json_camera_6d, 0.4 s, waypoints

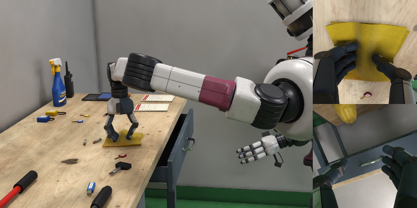R 352 208 1793, -91 37 19, -21 -1 -98, 68, tips 0 -44 145, 23 42 147, 0 42 147, -23 42 147. L -123 113 1586, 4 96 27, 100 -2 -7, 29, tips 0 23 145, 23 -23 146, 0 -24 146, -23 -25 146. Camera 1451, -4 -96 -27
{"right": {"position": [0.352, 0.208, 1.793], "rotation": [0.359, 0.929, -0.092, -0.212, -0.015, -0.977], "gripper": 0.068, "thumb": [0.000, -0.044, 0.145], "index": [0.023, 0.042, 0.147], "middle": [0.000, 0.042, 0.147], "ring": [-0.023, 0.042, 0.147]}, "left": {"position": [-0.123, 0.113, 1.586], "rotation": [0.062, -0.270, 0.961, 0.997, -0.019, -0.070], "gripper": 0.029, "thumb": [0.000, 0.023, 0.145], "index": [0.023, -0.023, 0.146], "middle": [0.000, -0.024, 0.146], "ring": [-0.023, -0.025, 0.146]}}

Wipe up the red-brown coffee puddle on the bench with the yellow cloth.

{"right": {"position": [0.352, 0.208, 1.793], "rotation": [0.359, 0.929, -0.093, -0.212, -0.016, -0.977], "gripper": 0.069, "thumb": [0.000, -0.044, 0.145], "index": [0.023, 0.043, 0.147], "middle": [0.000, 0.043, 0.147], "ring": [-0.023, 0.043, 0.147]}, "left": {"position": [-0.113, 0.100, 1.648], "rotation": [0.064, -0.272, 0.960, 0.997, -0.020, -0.072], "gripper": 0.031, "thumb": [0.000, 0.023, 0.145], "index": [0.023, -0.024, 0.146], "middle": [0.000, -0.025, 0.146], "ring": [-0.023, -0.027, 0.146]}}
